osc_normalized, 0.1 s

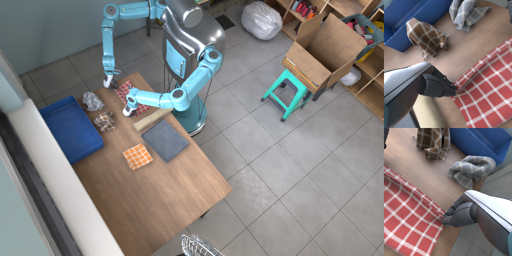R 502 -134 26, -49 10 -86, 87 -1 -50, 0, tips 13 43 125, 17 52 125, 3 50 125. L 508 89 28, -50 -8 -86, -87 2 50, 0, tips 16 -43 126, 26 -47 124, 5 -47 126. Base. Camera 932 908 1505, -39 -31 -87, -78 61 13

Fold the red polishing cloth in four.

[0.008, -0.001, 0.000, -0.003, 0.035, 0.000, 1.00, 0.000, 0.000, 0.000, 0.000, 0.000, 0.000, 0.000, 0.000, 0.000, 0.005, -0.001, -0.003, 0.003, 0.028, -0.001, 1.00, 0.000, 0.000, 0.000, 0.000, 0.000, 0.000, 0.000, 0.000, 0.000, 0.000, 0.000, 0.000]
